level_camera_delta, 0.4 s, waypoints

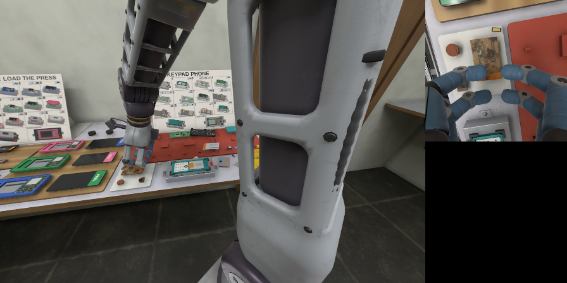R -246 324 366, -25 97 0, -2 -1 100, 15, tips 18 -17 130, 18 14 130, -18 14 130, -18 -14 130. Base. Head -41 34. Camera 368, 0 56 83, 100 0 0

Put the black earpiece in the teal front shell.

R412514502500508506499t500501500i500502501m500502501r500498501 B500500500
